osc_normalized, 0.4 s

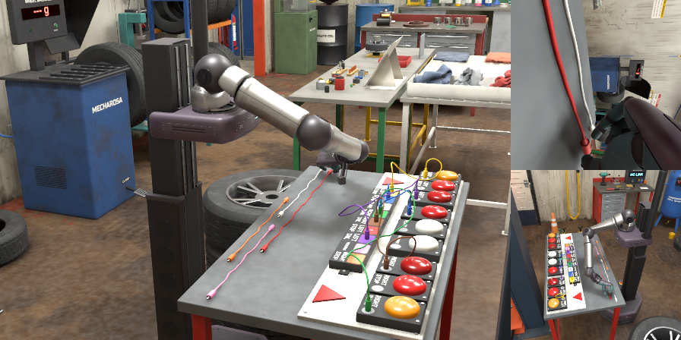R 296 435 19, -9 77 -64, -99 -1 13, 12, tips 15 28 125, 15 66 125, 7 44 74, -10 40 66, -21 39 60. Base. Camera 877 -1640 764, -37 87 -33, 92 38 -2

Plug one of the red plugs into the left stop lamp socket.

[0.000, -0.001, -0.019, 0.000, 0.014, 0.001, 0.75, 0.000, 0.000, 0.000, 0.000, 0.000, 0.000, 0.000, 0.000, 0.000, 0.000, 0.000, 0.000, 0.000, 0.000, 0.000, 0.000, 0.000, 0.000]
